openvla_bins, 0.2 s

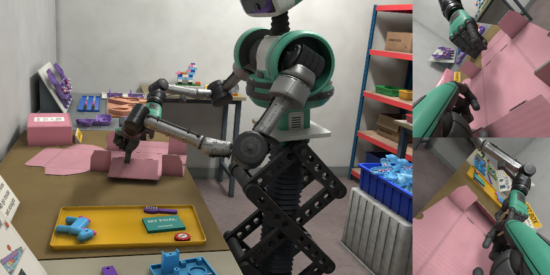R -200 8 1594, -20 98 4, 7 5 -100, 19, tips 17 23 107, 17 71 108, 7 43 74, -10 40 66, -21 39 59. L -257 66 1428, -32 86 40, 13 46 -88, 20, tips 17 -22 106, 17 -71 107, 7 -44 74, -10 -40 66, -21 -39 60. Base. Camera 495, 6 -97 -25

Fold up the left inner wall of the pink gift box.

150 115 149 143 136 147 46 128 128 128 127 127 128 128 128 128 128 128 128 128 128 128 123 104 142 125 127 136 48 128 128 128 128 129 128 128 128 128 128 128 128 128 128 128 128 128 128
